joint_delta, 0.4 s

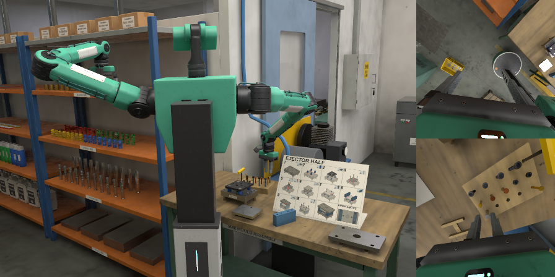R joints 81 40 -120 76 -88 53 -100, 632 -327 114, -1 0 -100, 68 74 0, 23. L joints 42 123 -18 120 125 -100 16, 301 504 643, 0 0 -100, 0 -100 0, 110. Torso joints 866. Base. Camera -1424 -196 773, 97 11 -22, 10 -99 -4

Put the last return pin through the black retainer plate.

R477485509449513493465500 L500500500500500500500500 B500500500
